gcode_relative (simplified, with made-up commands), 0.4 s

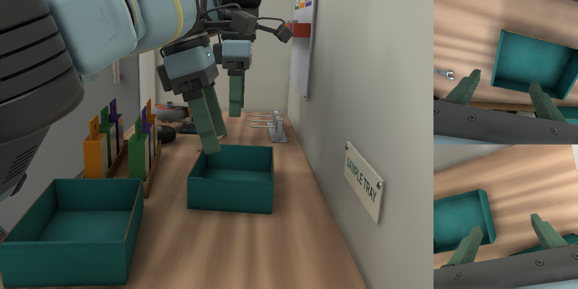R 464 -179 976, 31 -1 -95, -5 -100 0, 80. L 490 45 977, 1 0 -100, -5 -100 0, 80. Base. Camera 500 -756 1124, -5 96 -27, 100 6 2

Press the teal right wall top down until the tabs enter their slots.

T1 G91 G1 X-2.5 Y0.4 Z0.5
